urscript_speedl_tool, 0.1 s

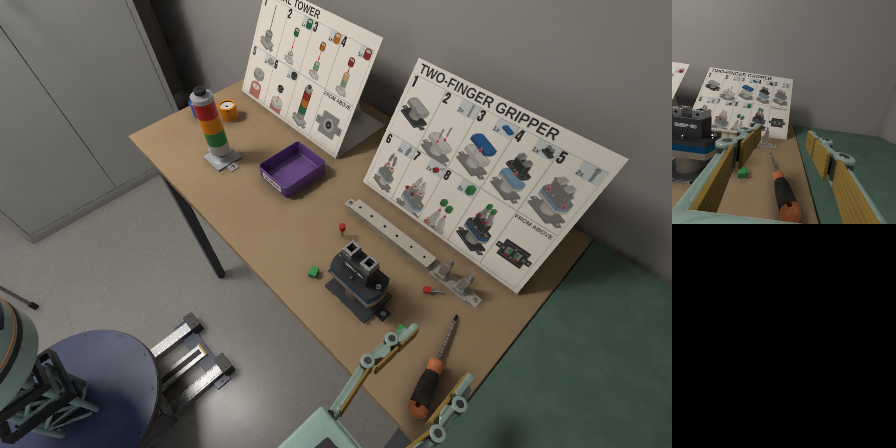R 132 567 165, 73 8 68, 68 0 -73, 86. Base. Camera 687, -1 80 60, 100 1 0

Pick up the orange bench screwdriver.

speedl(in_tool([-0.036, -0.002, 0.001, 0.00, 0.00, 0.00]), a=5)
rq_move(131)
set_base([0.000, 0.000, 0.00])
